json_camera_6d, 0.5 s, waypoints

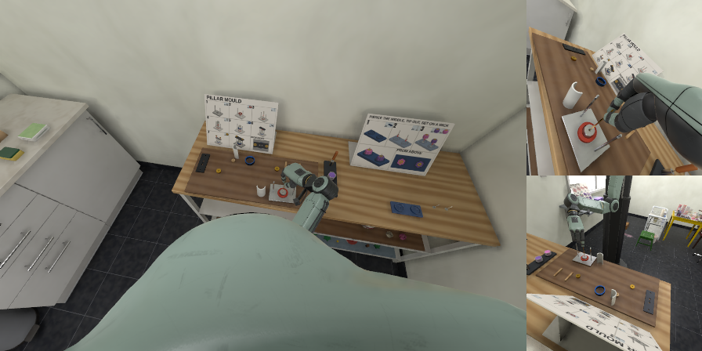R 115 31 909, -11 35 93, -50 -83 25, 0, tips 28 50 148, 27 68 151, 8 52 82, -13 49 72. Camera 943, 0 -52 -86
{"arm": {"position": [0.115, 0.031, 0.909], "rotation": [-0.862, 0.435, -0.262, -0.496, -0.830, 0.255], "gripper": 0.000, "thumb": [0.028, 0.050, 0.148], "index": [0.027, 0.068, 0.151], "middle": [0.008, 0.052, 0.082], "ring": [-0.013, 0.049, 0.072]}}

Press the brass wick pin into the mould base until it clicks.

{"arm": {"position": [0.114, 0.034, 0.913], "rotation": [-0.862, 0.435, -0.261, -0.496, -0.830, 0.255], "gripper": 0.000, "thumb": [0.029, 0.055, 0.146], "index": [0.027, 0.064, 0.149], "middle": [0.008, 0.052, 0.082], "ring": [-0.013, 0.049, 0.072]}}
